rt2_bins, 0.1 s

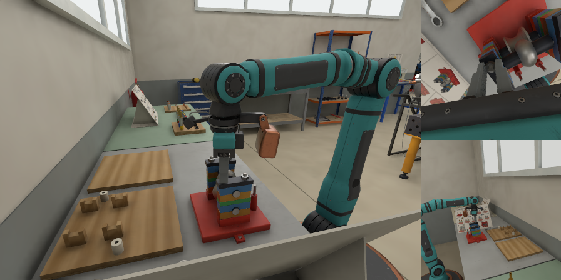R 518 98 1016, 0 0 -100, -31 -95 0, 16. Base. Camera 667 551 1282, -23 -91 -34, -97 25 -1

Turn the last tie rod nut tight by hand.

0 128 128 128 128 126 116 255 128 128 128
